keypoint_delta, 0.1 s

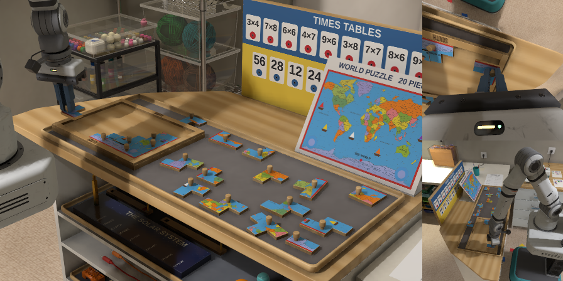R -357 594 1415, 6 99 9, -94 2 35, 10. Base. Camera 667, 0 44 90, 100 0 0

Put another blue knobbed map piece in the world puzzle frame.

R500502499496501504504500500 B500500500
